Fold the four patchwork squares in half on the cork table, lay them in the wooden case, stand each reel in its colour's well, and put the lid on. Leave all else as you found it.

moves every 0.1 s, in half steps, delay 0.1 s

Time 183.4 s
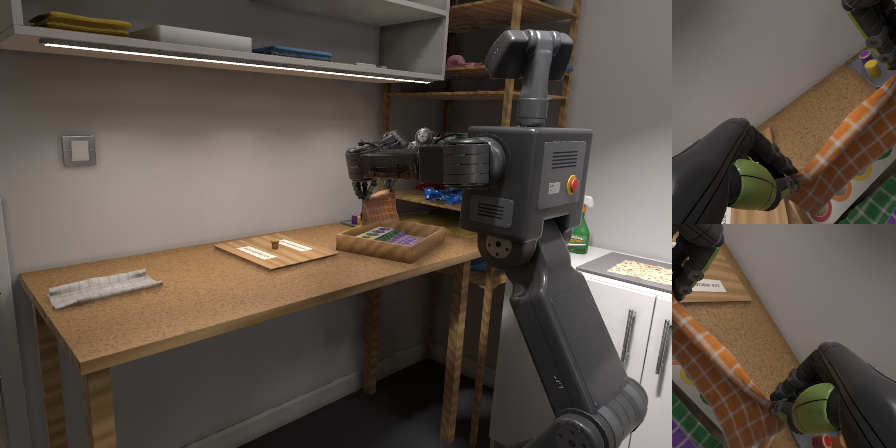C512 R555563696491600505404491528000t516541625i521552626m502547624r488547622l472549610e634548645 L531566656490599505571511431000t516460625i521448626m505451625r488453622l472451610e524527564

R497540498504500505500 L498536496502500504500
R499540497502500504500 L504536493502500504500e501514498
R513534491502500504500 L515528488502500504500
R524526484502500504500 L525520483
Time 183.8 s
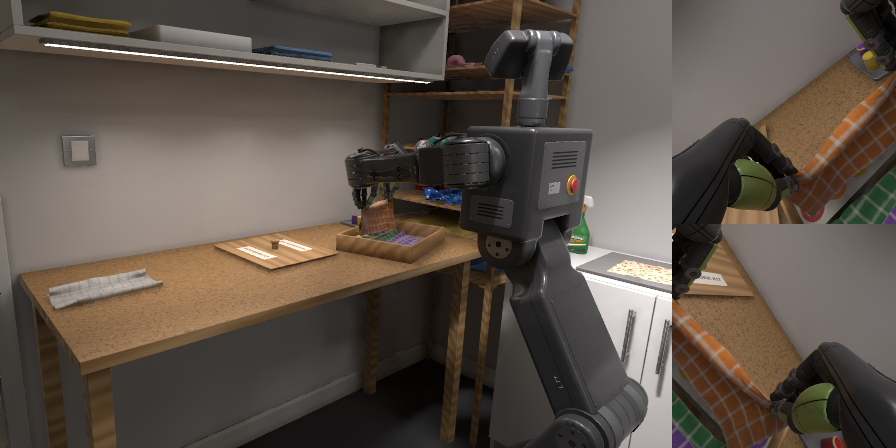C512 R554573696488599507405487527000t516541625i521552626m502547624r488547622l472549610e636554643 L531574656488599507571514431000t516460625i521448626m505451625r488453622l472451610e524532564

R532520480503500502500 L532516480502500501500
R536514477503500502500 L533512478502500501500
R536512477501500503500 L531512477501500503500
R534512479501500503500 L530512479501500503500
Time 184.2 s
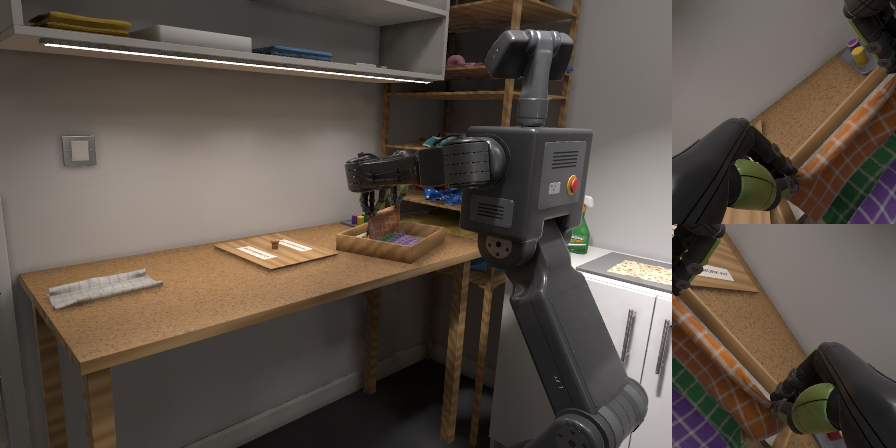C512 R561577692486599509405484527000t516541625i521552626m502547624r488547622l472549610e644562641 L538578652486599508571516431000t516460625i521448626m505451625r488453622l472451610e524535563

R528510482 L525510483
R520506487 L517506487
hold
hold
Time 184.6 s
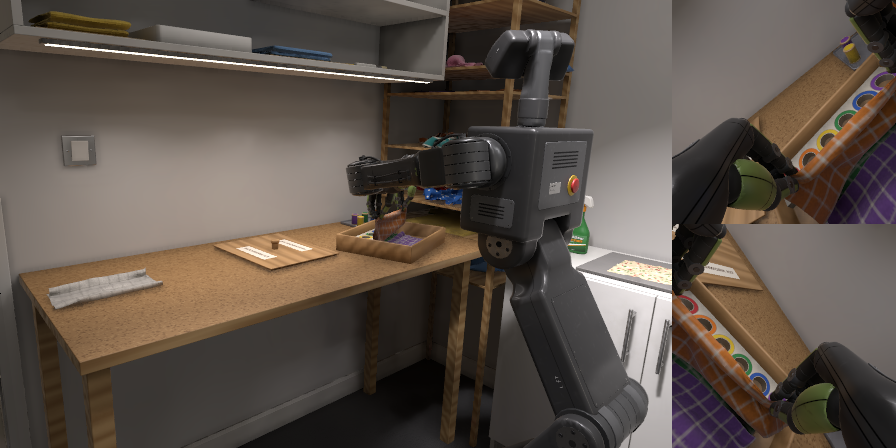C512 R566580690485598509405483527000t516541625i521552626m502547624r488547622l472549610e651566639 L543580649485599509571516431000t516460625i521448626m505451625r488453622l472451610e525537563

R499498497
hold
L500498496
hold
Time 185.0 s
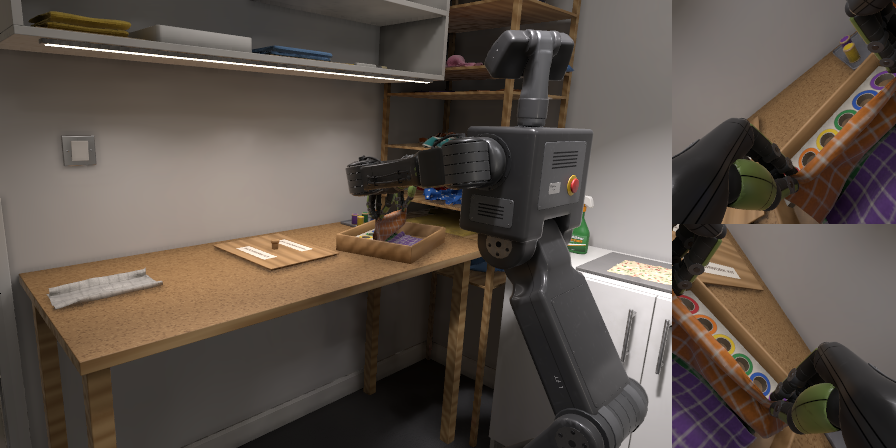C512 R566580690485599509405483527000t516541625i521552626m502547624r488547622l472549610e652566639 L543580649485599508571516431000t516460625i521448626m505451625r488453622l472451610e525537563

L500498496502500501500
R500496496
hold
hold
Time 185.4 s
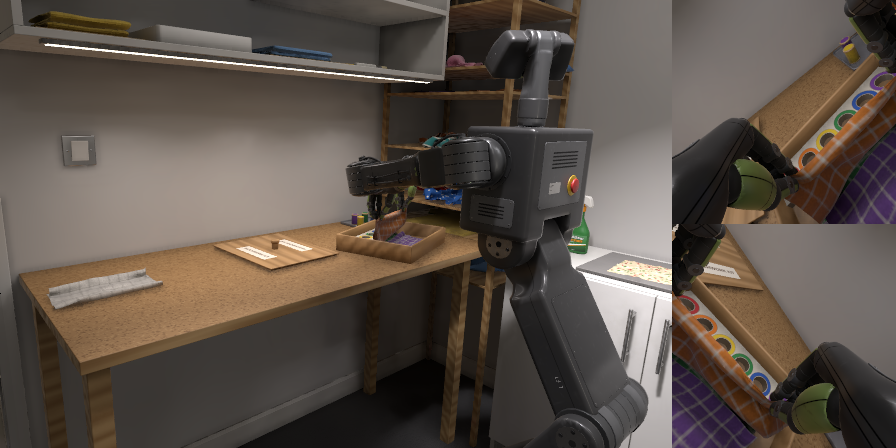C512 R566580689485599509405483527000t516541625i521552626m502547624r488547622l472549610e652566639 L543580649485598509571517431000t516460625i521448626m505451625r488453622l472451610e524537563

hold
R503500495501500503500 L502502497
R509504494502500504500 L505508496501500503500
R511508493502500504500 L507514493502500504500
R515508491502500504500 L510516492502500504500
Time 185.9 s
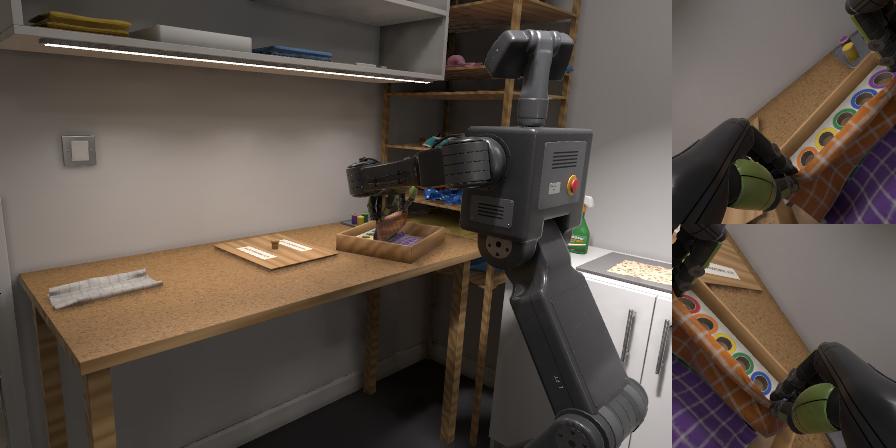C512 R567581689483598510406481527000t516541625i521552626m502547624r488547622l472549610e653567638 L544582649484598509570518431000t516460625i521448626m505451625r488453622l472451610e525538563

R516508489 L512518489
R515506488 L515516488501500503500
R514506490 L516512486
R516508489 L517510487
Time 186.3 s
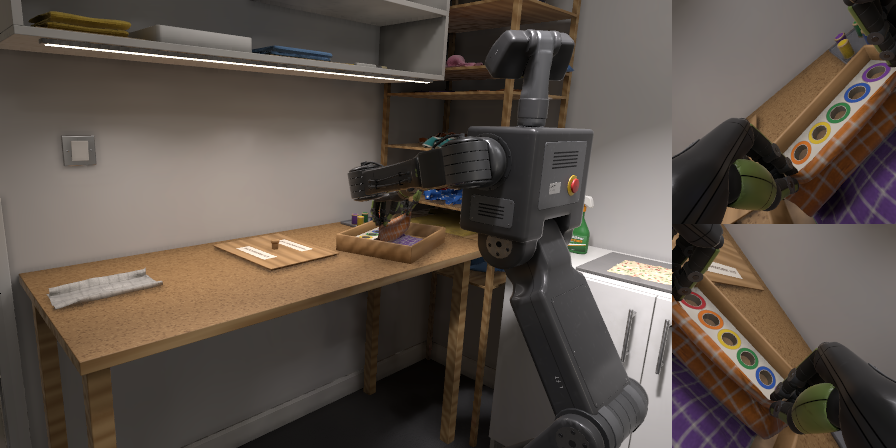C512 R571583687482598510406480527000t516541625i521552626m502547624r488547622l472549610e658569636 L546586647482598510570520431000t516460625i521448626m505451625r488453622l472451610e526541563

R516508489 L517510487e505502503
R515508491 L519510486
R511504493 L515506488
R509502494 L508504491
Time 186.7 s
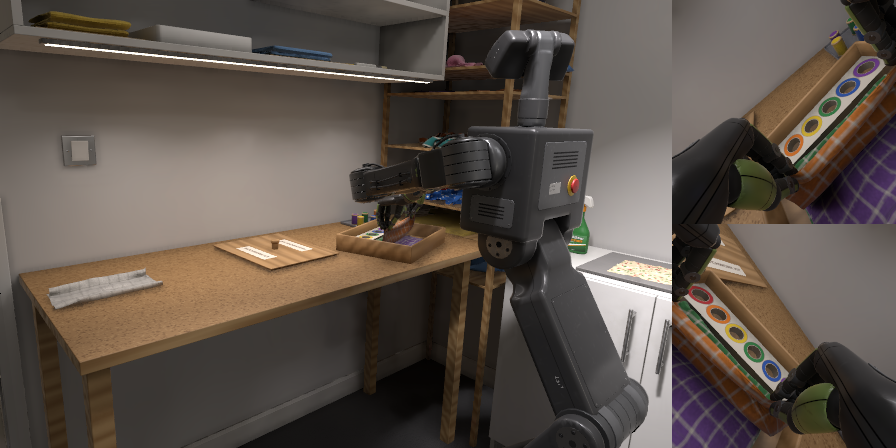C512 R574585685482598510406480527000t516541625i521552626m502547624r488547622l472549610e661571635 L551589645482598510570520431000t516460625i521448626m505451625r488453622l472451610e527542563

hold
hold
hold
R503502495 L503502495499500497500
R507506493499500497500 L507506493498500496500
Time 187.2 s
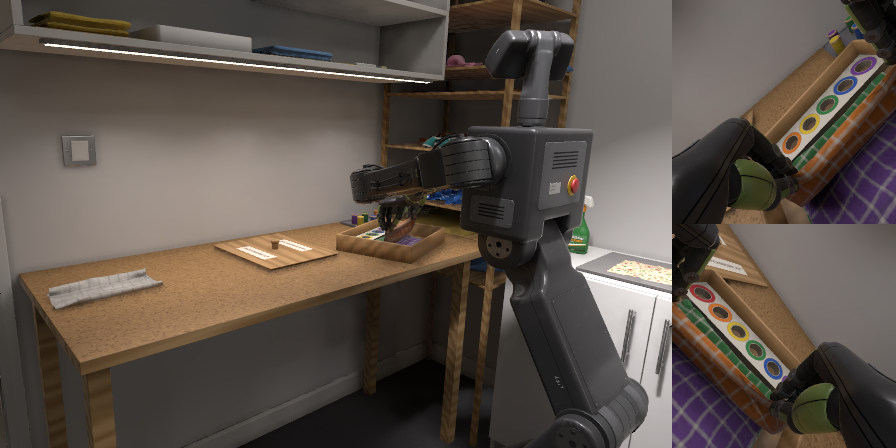C512 R575586685482598510406480527000t516541625i521552626m502547624r488547622l472549610e663572634 L551589645482598510570520431000t516460625i521448626m505451625r488453622l472451610e527542563

R513512491497500493500 L511510490497500493500
R515516488495500492500 L515512488495500492500
R515518488495500492500 L515512488495500492500
R515518488495500492500 L515512488495500492500
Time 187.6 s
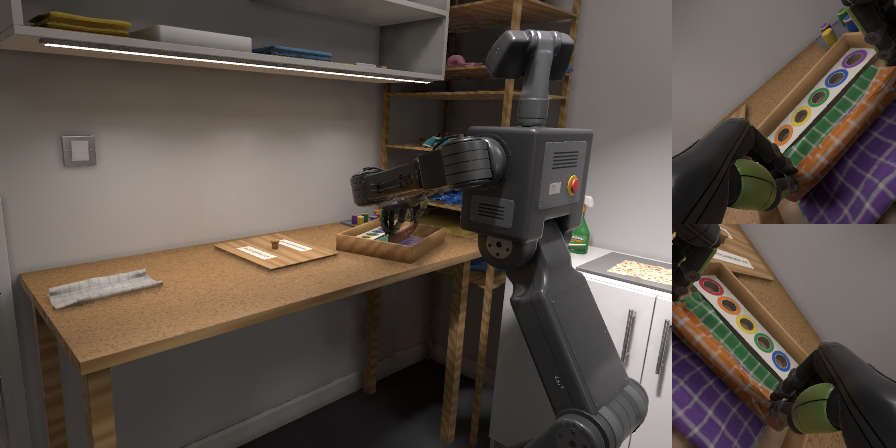C512 R577589683486599508405485527000t516541625i521552626m502547624r488547622l472549610e664572634 L554592643487599507571514431000t516460625i521448626m505451625r488453622l472451610e528544563

R514518490495500492500 L514514490496500491500
R514518490496498491500 L514514490496500491500
R514520490496498491500 L514514490495500492500
R514520490495500492500 L514516490495500492500
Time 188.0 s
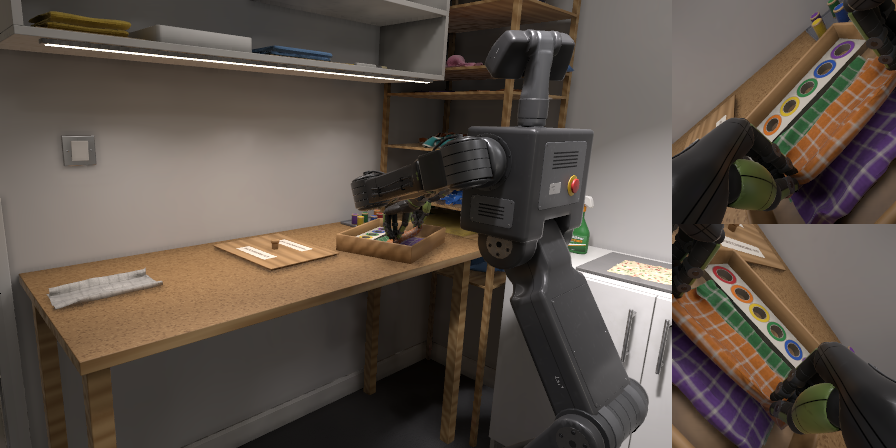C512 R581594681493600504404492527000t516541625i521552626m502547624r488547622l472549610e666572633 L558596641494600504571507430000t516460625i521448626m505451625r488453622l472451610e528547563

R514520490495500492500 L514516490495500492500
R513518491495500492500 L511516490497500493500
R510514492497500493500 L510512492497500493500
R506508494498500496500 L506508494
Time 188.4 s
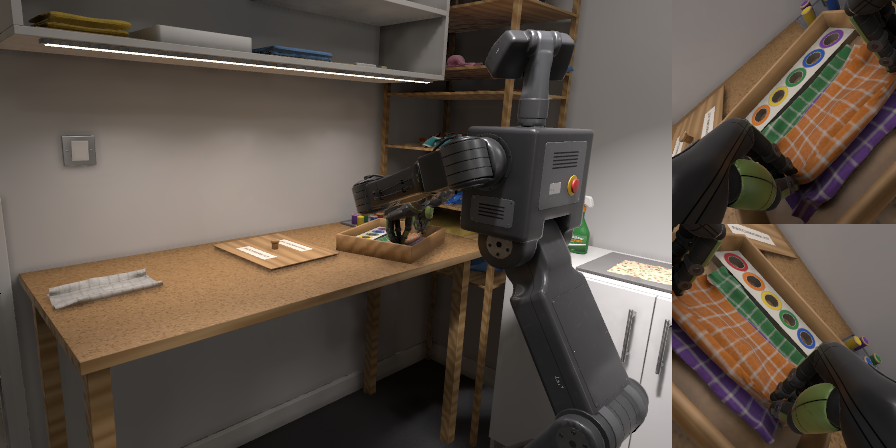C512 R584599680498600501404498528000t516541625i521552626m502547624r488547622l472549610e667572633 L561600640499600501572501430000t516460625i521448626m505451625r488453622l472451610e529549562

L503502495
hold
R499496497
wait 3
R499496497t504533483i498479490m502494496r500502500l500501500 L499496497t503468483i498520491m500507496r499499500l500499500
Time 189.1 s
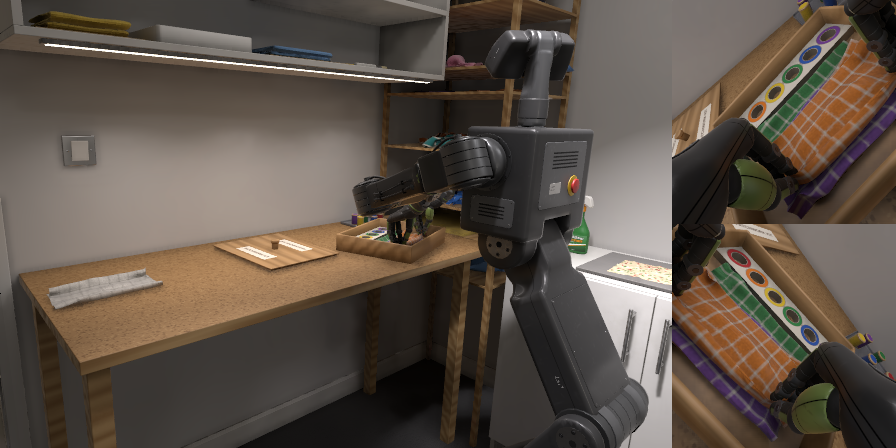C512 R585600679500600500404500528000t516541625i521552626m502547624r488547622l472549610e667573633 L561601639500600500572500430000t516460625i521448626m505451625r488453622l472451610e529550562

Rt501516492i500495497m502503499r499510502l499507500 L497494498t501484492i499507496m499498498r499492500l499495500
R499494497t500496498i500506499m501511501r499511500l499513501 L497494498t499503498i500492500m499489500r500488500l499486500
R499494497501500498500t499488500i499508499m500513501r500511500l500514500 L498494499t499510500i500490500m499485501r500486500l500484500
R498494499t499485501i499510499m501515501r501507499l501509500 L498494499t499513501i500487500m500486502r500490500
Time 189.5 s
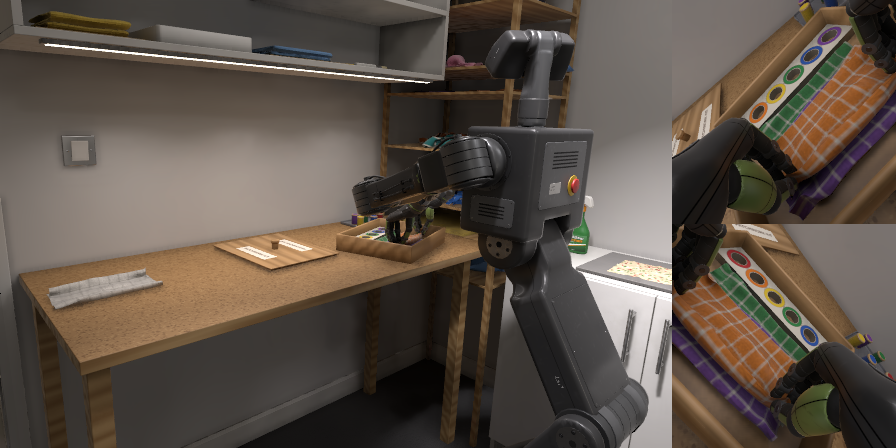C512 R584600680500600500404500528000t516542623i522556626m504553624r487556623l471558610e667572633 L561600639500600500572500430000t516459623i521444626m504445624r487444622l471443610e529550562

R498494499r501507499l501506499 Li500493500m500493501r500494500
Rt500496500i500504500m501504500 L499496497t500504500m500498500r500497500
Rt500501500r500503500 Li500501500m500501500
Ri500499500
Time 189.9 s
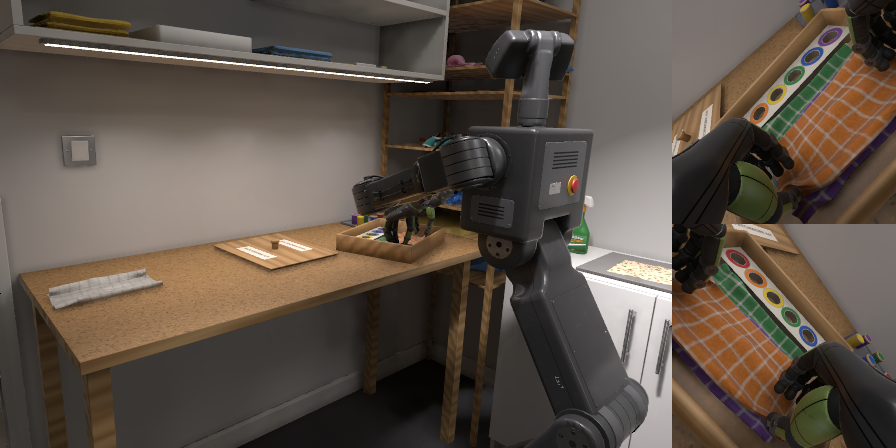C512 R584599680500600500404500528021t515529624i521565625m504565625r488563621l472566609e666572633 L561599640500600500572500430020t515471624i521435626m504435625r487436622l472434609e529549562

Rt500501500
R500496496500502500500t500494500i500506500m500506500r500506500l500506500 L499496497t500506501i500495500m500494500r500494500l500494500
R500484496i500506500 L499486497i500494500
R499472497 L498472496t500505500e495482504
R494458498 L495460497e492474505
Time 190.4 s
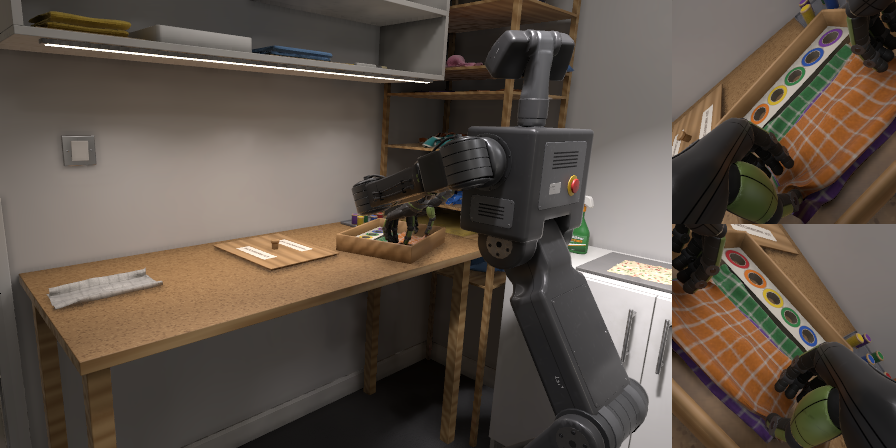C512 R584598680500600500404500528027t515526624i521568625m504568625r488568622l472570609e667572633 L561598640500600500572500430027t515474625i521432626m504432626r487432622l472430610e529549562

R487450501r500501500 L488452500
R475454506 L476454504
R466460509 L464460508
R460464510 L459466512
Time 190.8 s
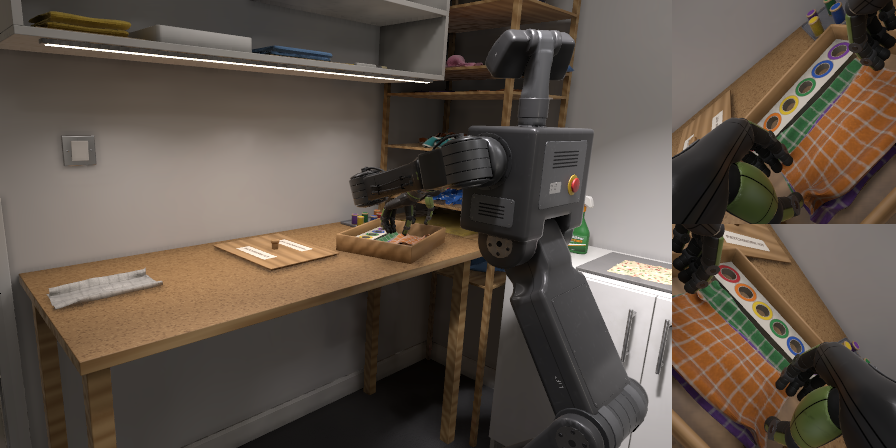C512 R581589681500600500404500528031t515524624i521570625m504570625r488570622l472572609e663568636 L558589640500600500572500430031t515476624i521430626m504430626r487430622l472428609e527544562

R459468512 L458468514
R456470513 L459470512
R459470512499500502500 L460470510
R469476509 L467476507
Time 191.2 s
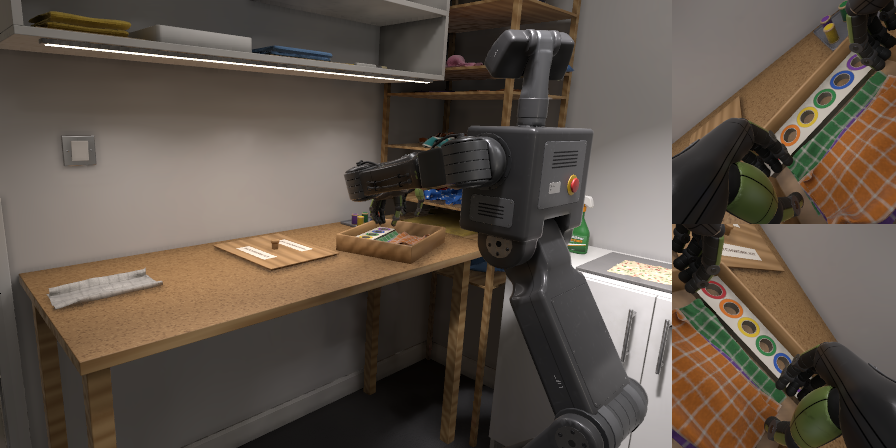C512 R572582684500600500404500528031t515524624i521570625m504570625r488570622l472572609e652564640 L549583644500600500572500430031t515476624i521430626m504430626r487430622l472428609e524540562

R479482503 L478484505
R490488501 L490490501
hold
hold
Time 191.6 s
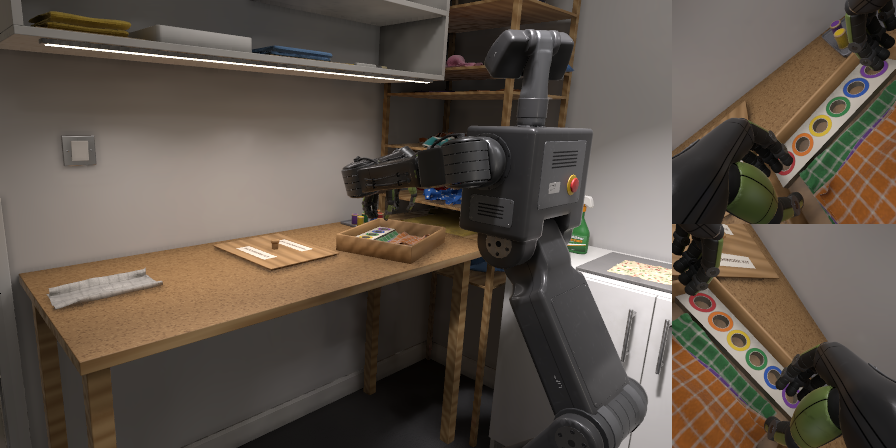C512 R567579686500600499404500528031t515524624i521570625m504570625r488570622l472572609e647561641 L543579646500600500572500430031t515476624i521430626m504430626r487430622l472428609e522538561

hold
R499498497
B500503500
B500508500
B500514500
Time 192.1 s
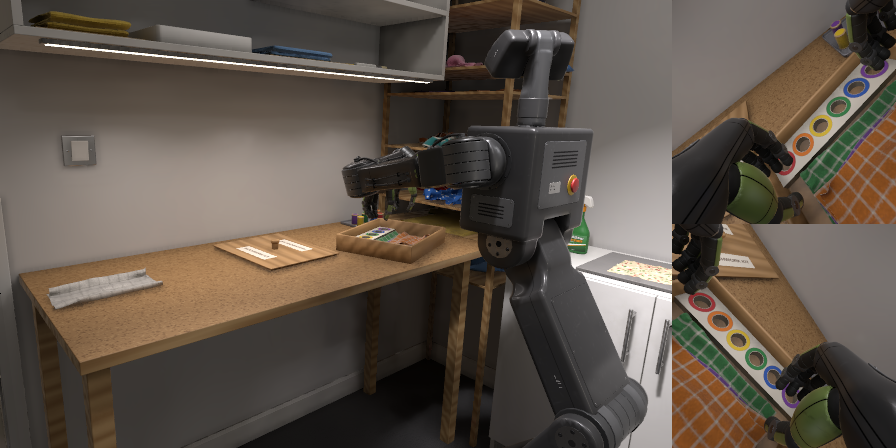C512 R567579686500600499404500528031t515524624i521570625m504570625r488570622l472572609e647561641 L543579645500600500572500430031t515476624i521430626m504430626r487430622l472428609e522538561

B500520500
B501526500
B501531500
B500535500
